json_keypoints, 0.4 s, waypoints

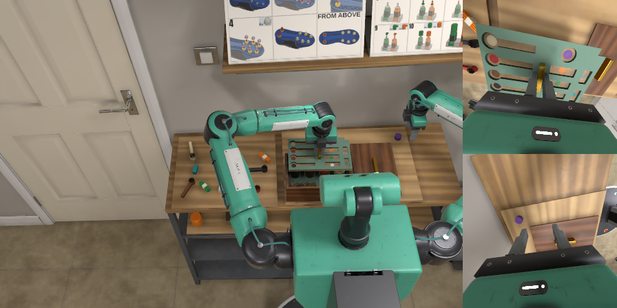R 633 -332 157, 0 0 -100, -100 2 0, 53. L 558 22 158, 0 0 -100, -4 -100 0, 11. Base. Camera -534 214 1637, 59 8 -80, 1 -100 -9
{"right": {"points": [633.3, -332.0, 276.7, 669.4, -332.3, 156.6, 596.5, -330.9, 156.8]}, "left": {"points": [558.0, 22.1, 277.7, 557.8, 6.4, 157.7, 559.0, 37.9, 157.7]}, "base": [0.0, 0.0, 0.000]}

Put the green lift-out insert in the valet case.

{"right": {"points": [633.8, -331.7, 276.1, 669.8, -332.3, 156.0, 596.9, -330.9, 156.2]}, "left": {"points": [506.7, 26.5, 270.3, 506.7, 16.5, 150.3, 507.1, 36.5, 150.3]}}
